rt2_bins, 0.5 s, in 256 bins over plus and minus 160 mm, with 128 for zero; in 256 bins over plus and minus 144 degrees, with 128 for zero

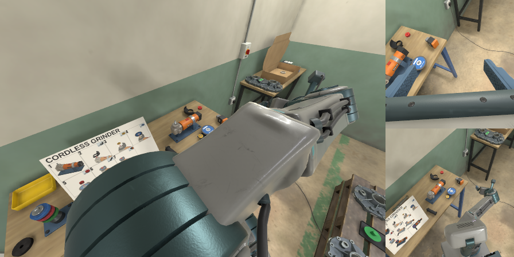R 343 -208 411, 74 -25 -63, -41 -90 -13, 110. Base. Camera 4 139 702, 71 -10 -70, -14 -99 0

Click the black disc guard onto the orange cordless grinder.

0 128 128 128 128 128 128 0 174 135 144
